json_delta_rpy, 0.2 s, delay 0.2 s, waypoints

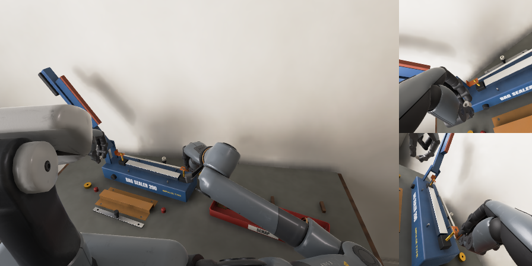R 519 -84 136, 30 18 -94, 78 53 35, 0, tips 17 42 123, 24 54 124, 6 49 123, -14 43 57. L 518 220 162, 4 0 -100, -100 6 -4, 8, tips 17 -34 123, 25 -59 125, 6 -59 124, -13 -41 61. Camera -93 -185 673, 83 9 -55, 10 -99 -2

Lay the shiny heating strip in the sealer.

{"right": {"position": {"x": 0.0, "y": 0.0, "z": -10.0}, "rotation": {"roll": -0.1, "pitch": 0.0, "yaw": -0.4}, "thumb": {"thumb_x": 3.6, "thumb_y": 9.7, "thumb_z": -3.3}, "index": {"index_x": -1.0, "index_y": -10.1, "index_z": -4.1}, "middle": {"middle_x": 0.0, "middle_y": -3.4, "middle_z": -1.9}, "ring": {"ring_x": 0.1, "ring_y": 0.1, "ring_z": 0.0}}, "left": {"position": {"x": -0.4, "y": -0.1, "z": 0.4}, "grip": 0.00, "thumb": {"thumb_x": 0.3, "thumb_y": -3.3, "thumb_z": -1.3}, "index": {"index_x": 0.0, "index_y": 1.5, "index_z": 0.0}, "middle": {"middle_x": 0.0, "middle_y": 2.3, "middle_z": -0.1}, "ring": {"ring_x": 0.1, "ring_y": 0.1, "ring_z": -0.7}}}
